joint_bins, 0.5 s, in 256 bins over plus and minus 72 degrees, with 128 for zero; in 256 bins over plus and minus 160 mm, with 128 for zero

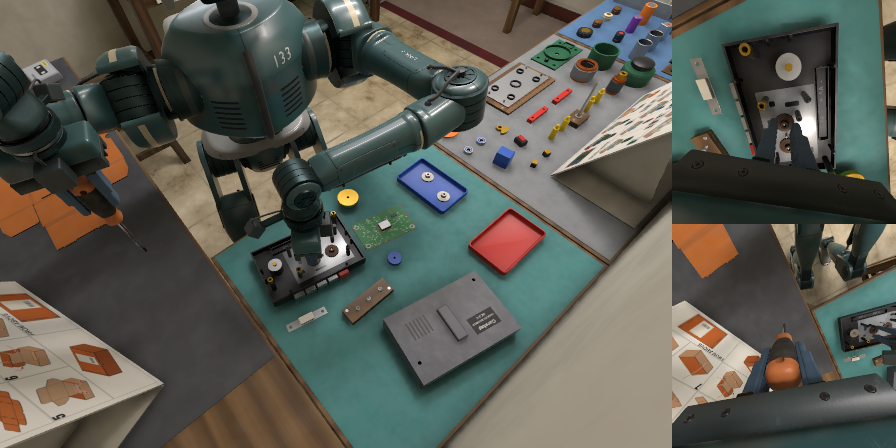R joints 133 70 -91 121 -54 116 -123, 292 -295 250, -3 0 -100, -3 100 0, 32. L joints 97 15 -96 102 -84 84 -20, 389 -10 40, 0 0 -100, -95 30 -1, 18. Torso joints 264. Base. Camera 756 -77 676, -53 18 -83, 39 92 -5

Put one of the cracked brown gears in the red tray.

128 128 128 128 128 128 128 1 126 128 127 128 126 127 128 0 128 128 128 128
